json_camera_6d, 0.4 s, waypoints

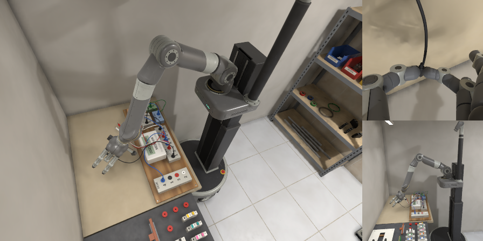R -398 192 1107, -58 52 63, -27 61 -75, 4, tips 0 -17 158, 30 95 176, 0 11 161, -30 95 176. Base. Camera 1952, 11 -64 -76
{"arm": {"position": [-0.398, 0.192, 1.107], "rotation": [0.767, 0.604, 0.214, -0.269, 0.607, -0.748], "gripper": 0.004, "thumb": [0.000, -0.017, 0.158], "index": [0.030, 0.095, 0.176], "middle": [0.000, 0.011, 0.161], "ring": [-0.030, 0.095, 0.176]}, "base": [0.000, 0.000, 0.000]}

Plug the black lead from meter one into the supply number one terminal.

{"arm": {"position": [-0.327, 0.241, 0.983], "rotation": [0.769, 0.602, 0.214, -0.268, 0.608, -0.747], "gripper": 0.000, "thumb": [0.000, -0.008, 0.153], "index": [0.030, 0.095, 0.176], "middle": [0.000, -0.003, 0.152], "ring": [-0.030, 0.095, 0.176]}, "base": [0.000, 0.000, 0.000]}
